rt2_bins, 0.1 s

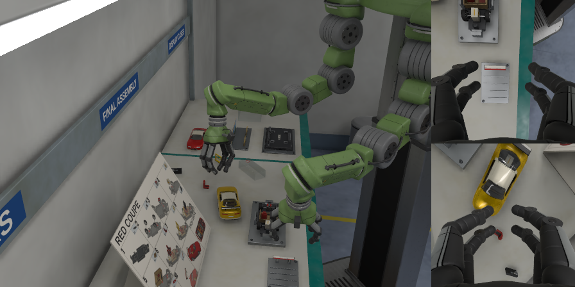R 568 -136 114, 10 24 -97, 97 21 15, 26, tips 18 -21 146, 18 21 147, -18 21 147, -18 -21 147. L 513 279 122, -20 -34 -92, -87 49 0, 75, tips 18 46 147, 18 -46 147, -18 -46 147, -18 46 147. Base. Camera 1076 1126 875, -33 -83 -44, -93 37 0

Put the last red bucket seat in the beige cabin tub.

0 131 120 128 133 131 106 202 128 128 128 128 128 128 128 128 128 128 128 128 128 128 128 128 128 128 102 128 128 128 128 128 128 128 128 128 128 128 128 128 128 128
